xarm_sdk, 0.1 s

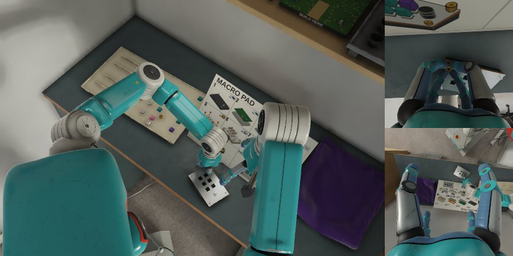R 419 35 559, 0 0 -100, -1 100 0, 126, tips 0 -73 123, 72 0 123, 0 72 123, -72 0 123. L 423 276 39, -1 1 -100, 98 -21 -1, 10, tips 0 12 123, 12 0 123, 0 -12 123, -11 0 123. Base. Camera 194 -184 1245, 15 46 -88, 97 -25 4
right.set_servo_cartesian([418.7, 35.0, 558.9, 180.0, -0.2, -179.7])
right.set_gripper_position(850)
right.move_thumb(0.0, -72.6, 123.2)
right.move_index(72.4, 0.0, 123.3)
right.move_middle(0.0, 72.4, 123.3)
right.move_ring(-72.4, 0.0, 123.3)
left.set_servo_cartesian([422.5, 275.8, 38.5, -179.4, -0.2, 77.8])
left.set_gripper_position(67)
left.move_thumb(0.0, 11.8, 123.0)
left.move_index(12.3, 0.0, 123.1)
left.move_middle(0.0, -11.7, 122.6)
left.move_ring(-11.2, 0.0, 122.6)
base.move(0.0, 0.0, 0.0)

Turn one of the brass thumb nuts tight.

right.set_servo_cartesian([418.9, 34.8, 558.8, 179.9, -0.2, -179.7])
left.set_servo_cartesian([422.8, 275.9, 39.3, -179.1, 0.0, 47.5])
left.set_gripper_position(0)
left.move_thumb(0.0, 4.4, 119.2)
left.move_index(1.0, 1.0, 117.1)
left.move_middle(0.5, -1.9, 117.7)
left.move_ring(-1.5, 1.0, 117.7)
